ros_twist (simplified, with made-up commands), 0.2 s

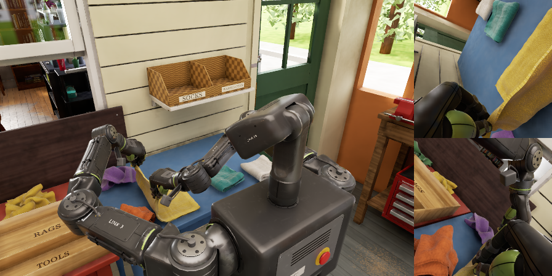R 429 141 929, 41 8 -91, 85 34 41, 0, tips 15 42 125, 21 49 125, 5 50 126, -12 47 122, -28 49 109. L 645 141 936, 43 3 -90, -2 100 2, 0, tips 16 -48 124, 20 -61 126, 6 -46 125, -13 -47 122, -28 -49 110. Base. Camera -300 399 1536, 75 -47 -46, -54 -84 -2

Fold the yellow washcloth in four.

right_twist: {linear: {x: 0.000, y: -0.072, z: -0.024}, angular: {x: 0.04, y: 0.07, z: 0.12}}
right_gripper: {position: 0.000}
right_thumb: {thumb_x: 0.000, thumb_y: 0.000, thumb_z: 0.000}
right_index: {index_x: 0.000, index_y: 0.000, index_z: 0.000}
right_middle: {middle_x: 0.000, middle_y: 0.000, middle_z: 0.000}
right_ring: {ring_x: 0.000, ring_y: 0.000, ring_z: 0.000}
right_little: {little_x: 0.000, little_y: 0.000, little_z: 0.000}
left_twist: {linear: {x: 0.003, y: -0.072, z: -0.023}, angular: {x: 0.25, y: 0.01, z: -0.01}}
left_gripper: {position: 0.000}
left_thumb: {thumb_x: 0.000, thumb_y: 0.000, thumb_z: 0.000}
left_index: {index_x: 0.000, index_y: 0.000, index_z: 0.000}
left_middle: {middle_x: 0.000, middle_y: 0.000, middle_z: 0.000}
left_ring: {ring_x: 0.000, ring_y: 0.000, ring_z: 0.000}
left_little: {little_x: 0.000, little_y: 0.000, little_z: 0.000}
cmd_vel: {linear: {x: 0.000, y: 0.000}, angular: {z: 0.00}}
